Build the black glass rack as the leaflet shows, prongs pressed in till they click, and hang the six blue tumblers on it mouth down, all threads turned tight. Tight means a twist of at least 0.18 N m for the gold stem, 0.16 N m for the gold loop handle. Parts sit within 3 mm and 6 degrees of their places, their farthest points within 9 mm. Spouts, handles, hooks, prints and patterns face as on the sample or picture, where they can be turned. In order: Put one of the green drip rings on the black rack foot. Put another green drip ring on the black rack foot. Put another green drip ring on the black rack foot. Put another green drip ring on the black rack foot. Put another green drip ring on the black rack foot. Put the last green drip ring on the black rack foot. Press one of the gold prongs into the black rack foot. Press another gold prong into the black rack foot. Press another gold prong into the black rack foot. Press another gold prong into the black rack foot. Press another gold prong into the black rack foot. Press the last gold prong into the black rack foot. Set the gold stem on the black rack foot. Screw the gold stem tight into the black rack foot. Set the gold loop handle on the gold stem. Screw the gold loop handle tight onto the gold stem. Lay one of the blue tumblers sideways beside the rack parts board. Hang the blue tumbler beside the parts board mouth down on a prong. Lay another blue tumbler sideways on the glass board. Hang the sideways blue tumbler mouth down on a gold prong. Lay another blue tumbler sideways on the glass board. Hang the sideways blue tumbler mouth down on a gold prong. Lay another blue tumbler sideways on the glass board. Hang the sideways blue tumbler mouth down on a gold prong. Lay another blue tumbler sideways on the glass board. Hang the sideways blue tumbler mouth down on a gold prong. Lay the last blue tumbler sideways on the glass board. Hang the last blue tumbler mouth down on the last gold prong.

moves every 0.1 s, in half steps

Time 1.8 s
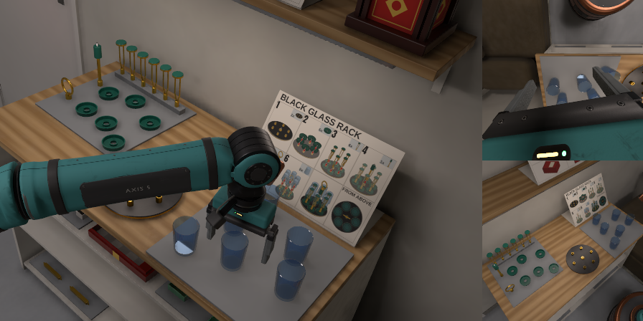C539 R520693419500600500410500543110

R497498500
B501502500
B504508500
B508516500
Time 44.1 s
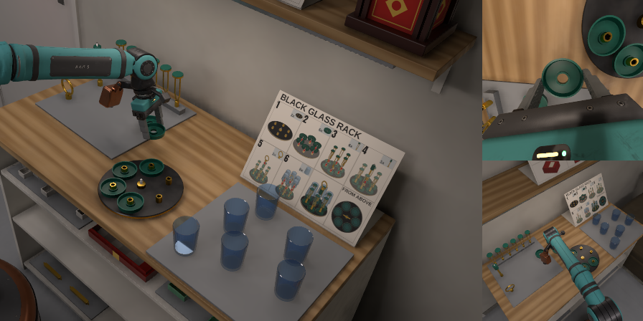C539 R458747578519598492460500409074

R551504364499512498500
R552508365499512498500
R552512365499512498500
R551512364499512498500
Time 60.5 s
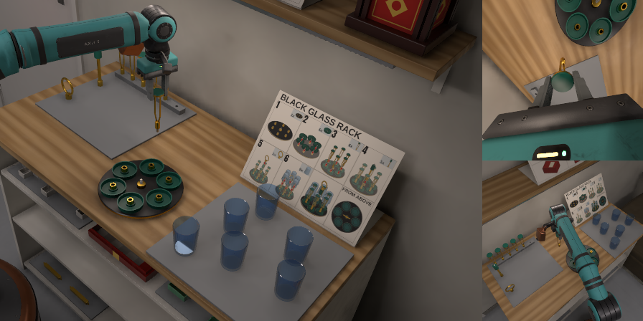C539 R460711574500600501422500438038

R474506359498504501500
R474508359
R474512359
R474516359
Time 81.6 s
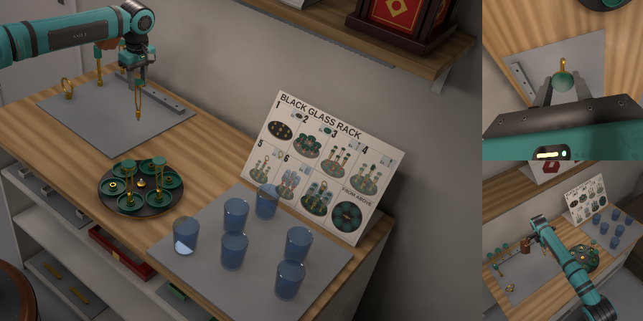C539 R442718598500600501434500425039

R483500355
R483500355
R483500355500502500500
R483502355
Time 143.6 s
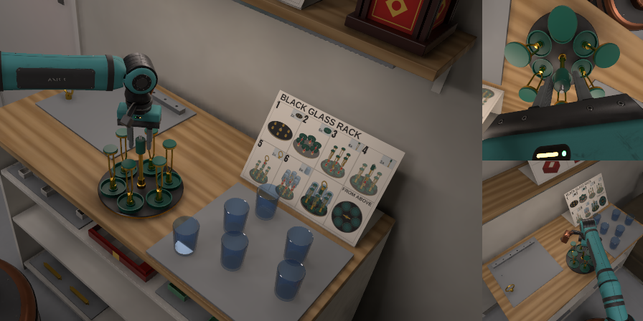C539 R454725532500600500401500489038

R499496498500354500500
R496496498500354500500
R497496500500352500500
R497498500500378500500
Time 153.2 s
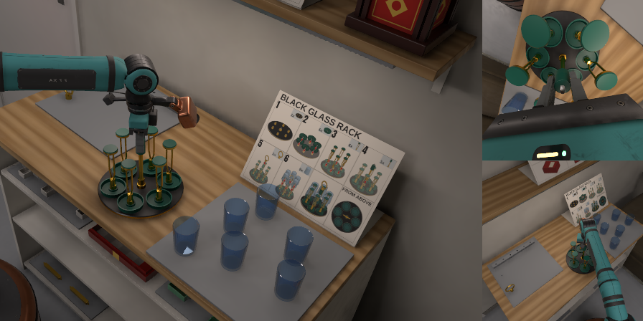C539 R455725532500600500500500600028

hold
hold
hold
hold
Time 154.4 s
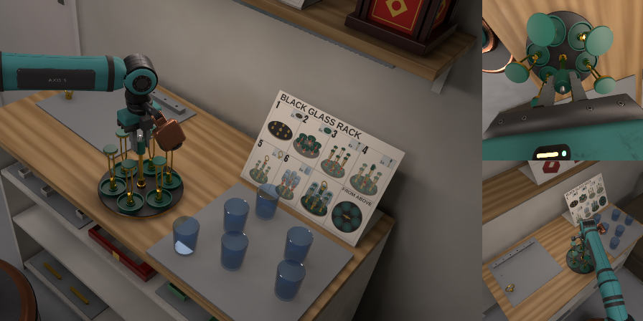C539 R454725532500600500580500561028

hold
hold
hold
hold
R497498500500504500515
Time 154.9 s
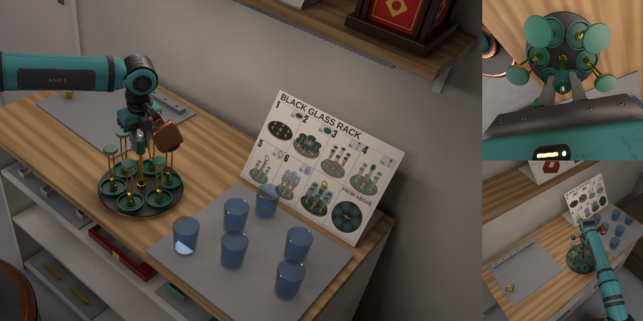C539 R454725532500600500582500558027

hold
hold
R497496500
hold
hold
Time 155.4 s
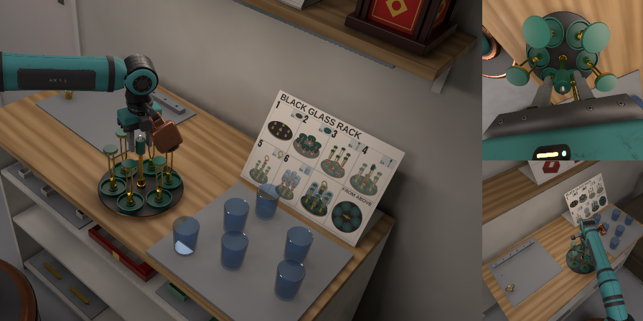C539 R454725532500600500583500556042

R496466501
R490438510
R468436538499496498500
R445460571499494498500
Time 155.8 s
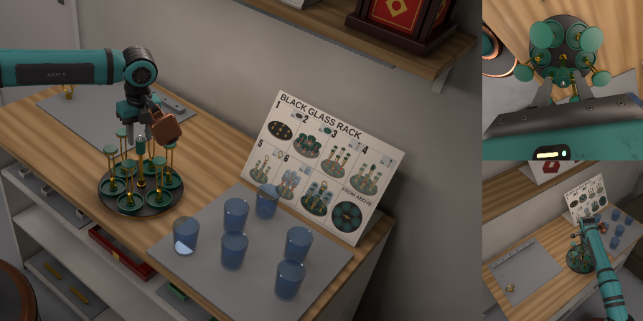C539 R453718534500600500583500556042

R424488598500492500500
R418506609500492500500
R415512612503492500500
R413516613502492499500
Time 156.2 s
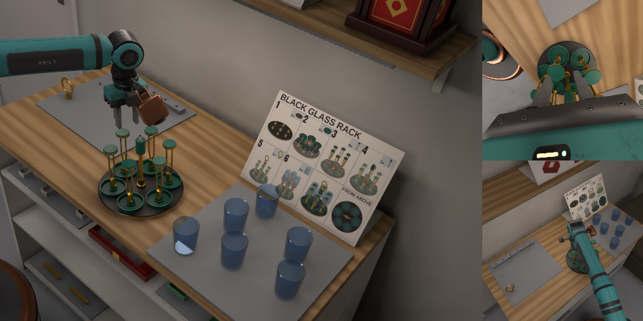C539 R441718550500600499580500560042

R413516613501492502500
R413516613500492500500
R413516613501492502500
R413516613503492500492
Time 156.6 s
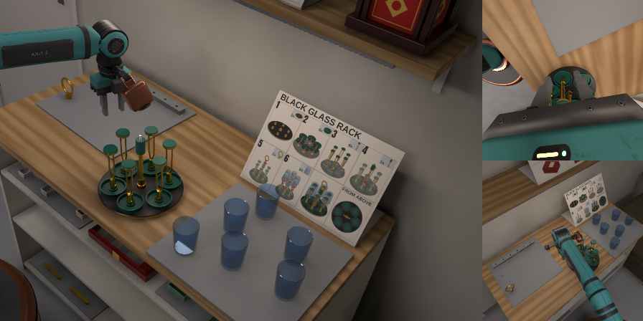C539 R428721569500600499577500563042

R413516613503492500500
R413516613501492502500
R413516613501492502500
R413518613501492502500
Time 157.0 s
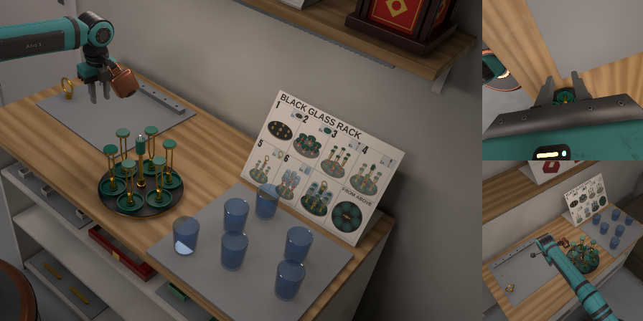C539 R414724587500600500574500567034

R413518613502492499500
R413516613502492499500
R413516613
R414516614501492502500
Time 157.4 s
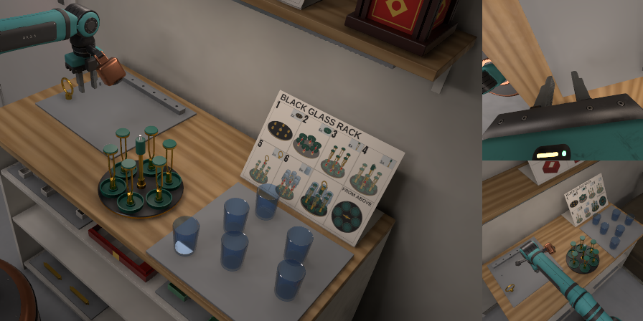C539 R400727605501600500572500570034

R414518614501492502500
R414518614501492502500
R413516613501492502500
R415518612501492502500
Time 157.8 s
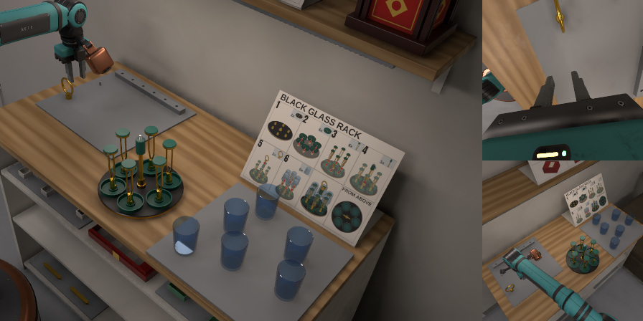C539 R387730624501600500568500573034

R416520611501492502500
R422526604501492502500
R441538576
R465548544501496502500
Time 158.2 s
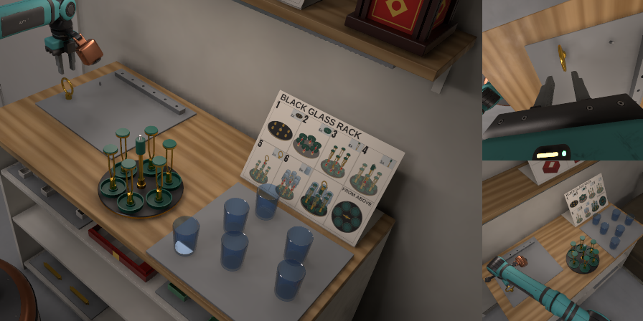C539 R374734641500600499565500576034

R486540515
hold
R500506497502498499500
hold
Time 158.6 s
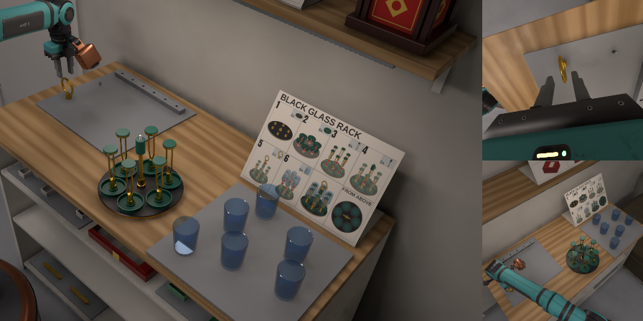C539 R372739643500600500564500576034

hold
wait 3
R502498499
hold
hold
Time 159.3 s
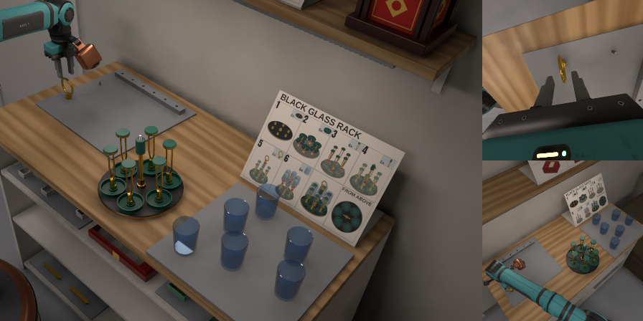C539 R372740643500600500564500577034

R500516497
R500534497
R500548497
R500548497
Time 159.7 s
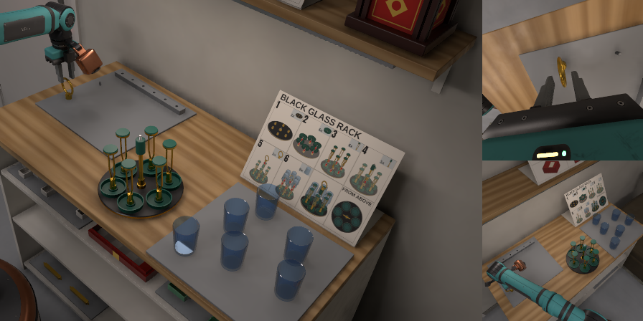C539 R373745643500600500564500577034

R500532497
hold
hold
hold
hold
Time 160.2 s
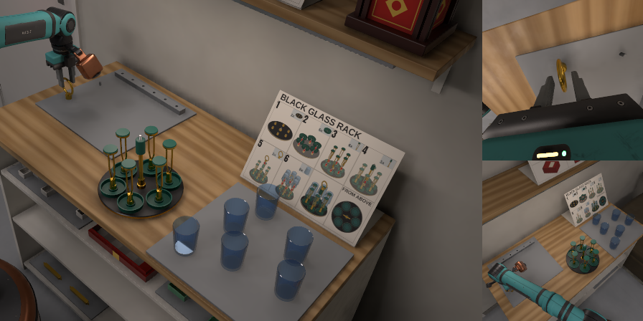C539 R373748643500600500564500577034

R499498498500502500466
hold
hold
hold
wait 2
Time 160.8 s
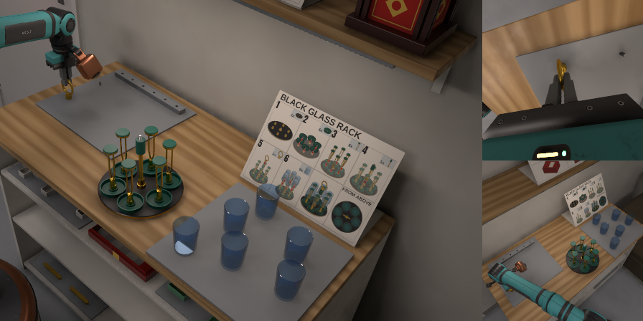C539 R373748643500600500565500576007

R500480497500498500500
R500446497500496500500
R506418488500484500500
R519406472500464500500
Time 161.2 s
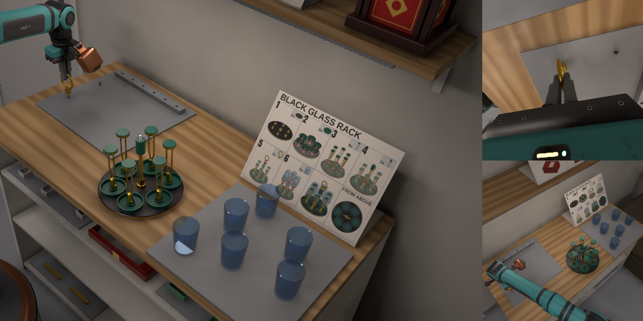C539 R373741642500600500561500579007

R536414447501444502500
R555432425501432502500
R565446408500426500500
R573454399500426500500
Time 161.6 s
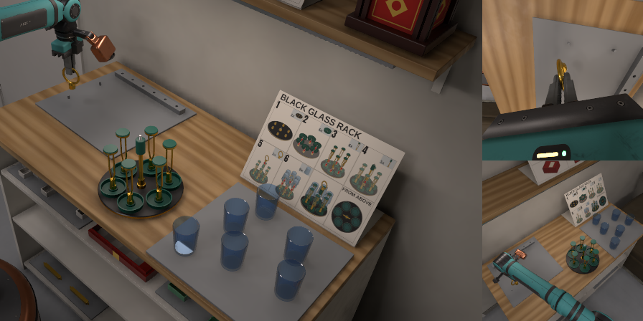C539 R382730630499600500528500596007

R574456396499424498500
R574458396500424500500
R574458396502424499500
R574458396502424499500
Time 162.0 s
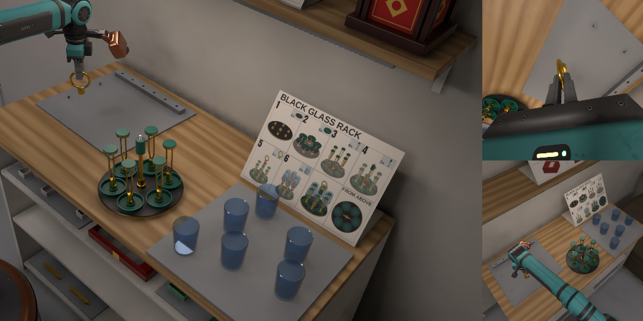C539 R394723614499600500485499599007

R573458395500424497500
R574458396499424498500
R572458398499424498500
R572458398499424498500
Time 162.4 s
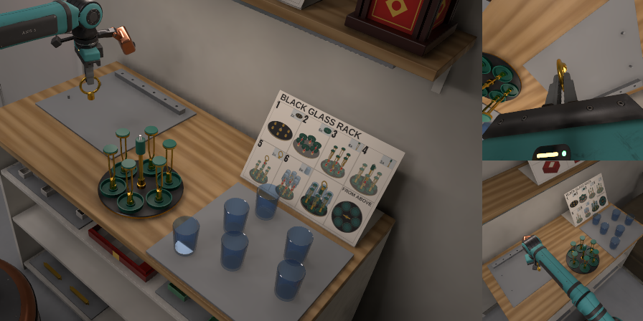C539 R406717597500600500446500584007

R572458398500424500500
R574456396500424500500
R574456396500426500500
R574458396499426498500
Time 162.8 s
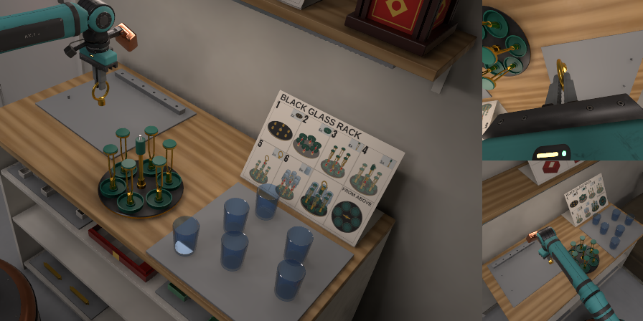C539 R419710581499600501416499554007

R572458398499424498500
R571458396499424498500
R572458398500424500500
R572458398500424500500
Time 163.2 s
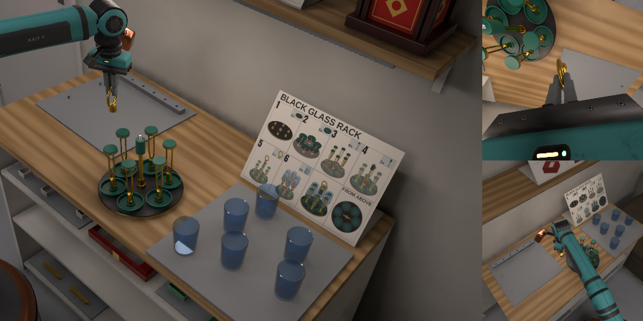C539 R431704564500600501401500514007

R572458398499424498500
R572458398499424498500
R571458396499424498500
R572458398497424500500
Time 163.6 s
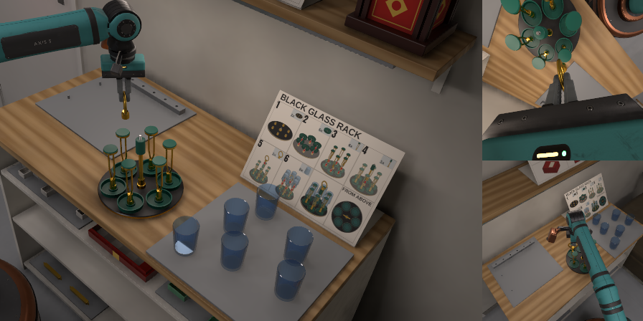C539 R443697548500600501404500471007

R570460399497424500500
R567466404497426500500
R555488422499434498500
R533518450500448500500
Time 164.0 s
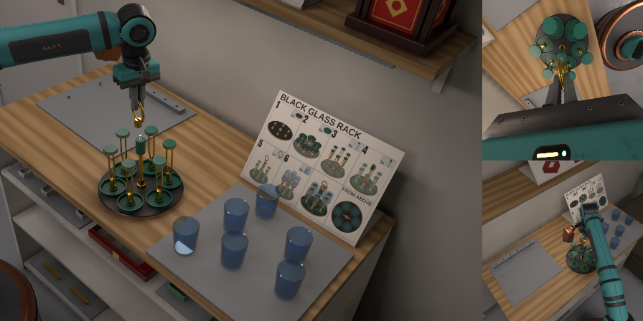C539 R454693533500600501423500436007

R513534476500464500500
R500528493
hold
R497502500
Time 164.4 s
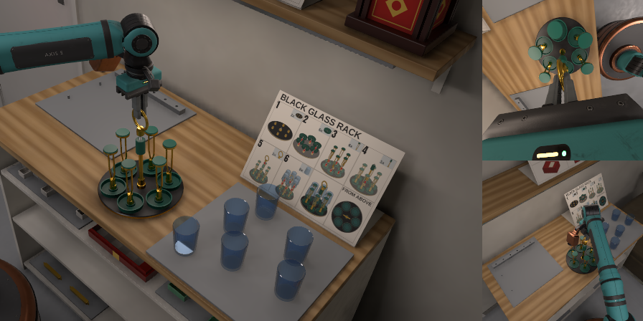C539 R455698532500600500431500427007

hold
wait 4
R494496499
hold
hold
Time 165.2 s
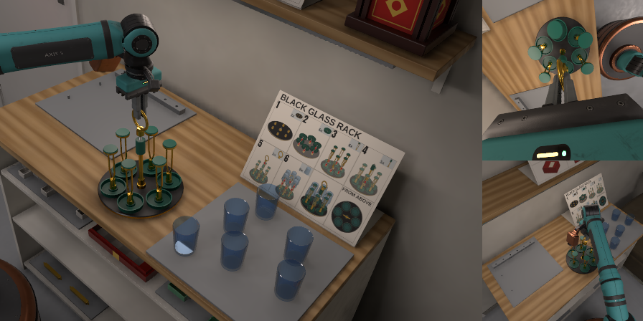C539 R455698532500600500431500428007

R496504501
R496512501
R496520501
R496520498
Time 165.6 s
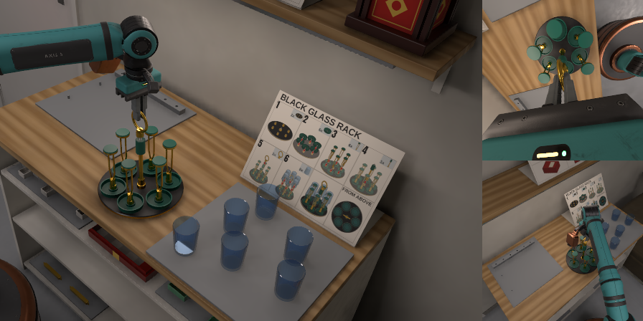C539 R454700532500600500431500428007

R496514498
hold
hold
hold
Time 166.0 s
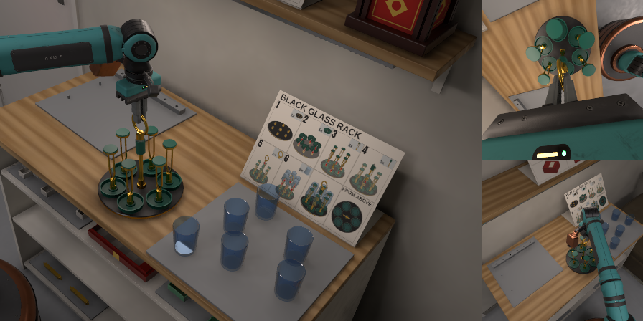C539 R454702532500600501431500428007

R494500499500546500500
R494502499500592500500
R494502499498630501500
R494502499498642501500
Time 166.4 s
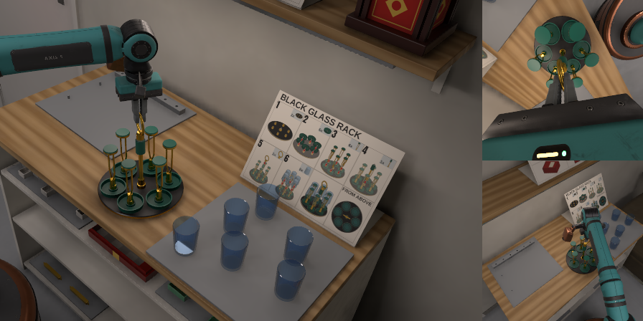C539 R454702532500600500405500468007

R494502499500644500500
R496502501500646500500
R496502501500646500500
R496502501500648500500
